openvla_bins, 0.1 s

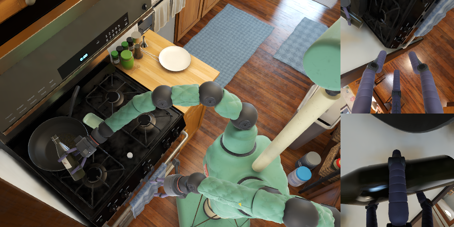R -478 237 1309, -73 67 -14, 39 57 72, 79. L -54 311 1207, -63 25 74, 73 -15 67, 51. Camera 1485, 3 -48 -88

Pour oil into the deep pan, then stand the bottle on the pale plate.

128 128 128 128 128 128 175 128 128 128 128 128 128 128
